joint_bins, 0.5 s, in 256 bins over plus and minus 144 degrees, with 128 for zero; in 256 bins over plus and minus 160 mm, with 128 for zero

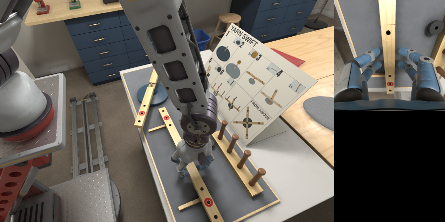R joints 31 48 112 0 21 -31, 589 -259 56, 0 1 -100, 100 1 0, 41, tips 19 -28 147, 18 28 146, -18 28 147, -18 -28 147. Torso joints 590. Base. Camera 448 -479 608, 20 63 -75, 94 -35 -4

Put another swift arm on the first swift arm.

128 130 127 128 127 128 81 128 129 128 128 128 128 128 127 128 128 129 128 128 128 128 128
